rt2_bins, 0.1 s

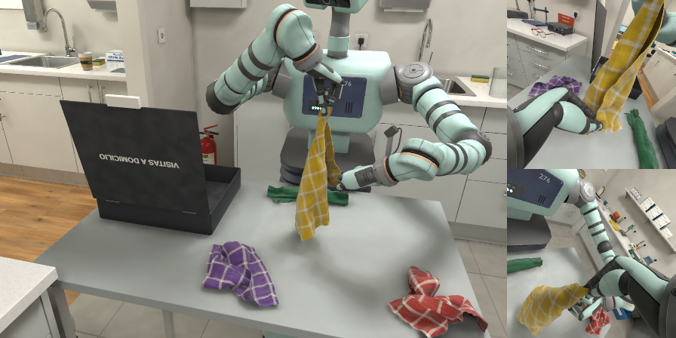R 454 -18 346, 0 0 -100, -41 91 0, 0, tips 5 37 104, 15 39 104, 5 39 53. L 464 38 178, -78 -29 -56, -48 84 23, 0, tips 12 -32 106, 14 -40 105, 5 -37 55. Base. Camera 1310 -8 598, -89 -18 -43, -20 98 1

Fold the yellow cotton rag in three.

0 128 127 127 130 128 114 255 128 128 128 128 128 128 128 128 128 129 131 129 128 123 134 255 128 128 128 128 128 128 128 128 128 128 128 128
